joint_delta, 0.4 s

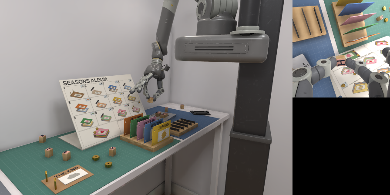R joints 47 46 12 125 10 38 -127, 375 -108 967, -7 48 -88, 49 78 38, 17, tips 0 -22 175, 30 95 175, 0 18 178, -30 102 174. Torso joints 957. Base. Camera -97 837 1176, 46 -87 -20, -88 -47 1

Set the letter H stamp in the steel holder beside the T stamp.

R673511477530705411470486t500510496i500500500m500483494r500506496 B500500500
